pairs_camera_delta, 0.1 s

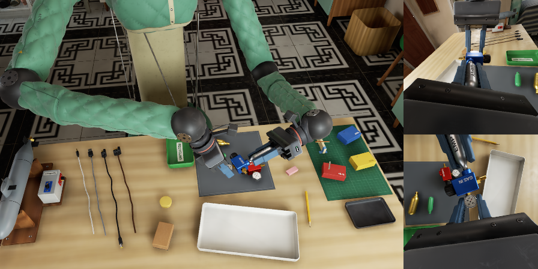R 73 99 951, 51 59 63, 25 60 -76, 27. L 152 69 951, -88 47 -8, -28 -37 88, 21. Camera 920, -2 -65 -76

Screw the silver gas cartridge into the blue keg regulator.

R: position x=+0 y=+0 z=+0 rotation rx=+0.1 ry=+0.1 rz=-0.2 grip=-27 | L: position x=+0 y=+0 z=+0 rotation rx=-24.7 ry=+13.4 rz=-2.1 grip=-21
